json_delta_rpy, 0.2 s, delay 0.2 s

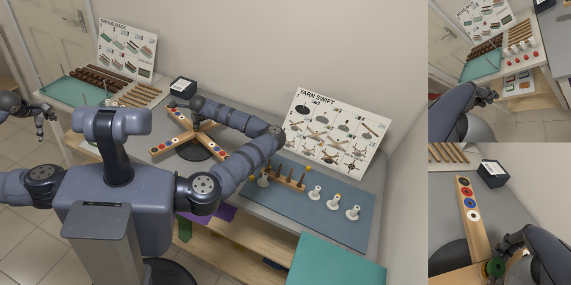R 565 -184 138, -1 1 -100, 100 -7 -1, 22, tips 14 28 124, 23 65 125, 6 65 125, -10 41 58, -22 40 52. L 379 372 243, 0 0 -100, -100 0 0, 96, tips 15 12 123, 21 -106 124, 4 -106 125, -13 -107 122, -28 -104 102. Base. Camera -444 -218 1009, 72 -4 -69, 1 -100 7

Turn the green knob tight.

{"right": {"position": {"x": -0.5, "y": 0.0, "z": 0.3}, "rotation": {"roll": 0.0, "pitch": -0.1, "yaw": -13.1}, "grip": 0.22, "thumb": {"thumb_x": -2.3, "thumb_y": -9.3, "thumb_z": 1.9}, "index": {"index_x": 0.6, "index_y": 4.7, "index_z": 0.6}, "middle": {"middle_x": 0.0, "middle_y": 5.0, "middle_z": 0.7}}}
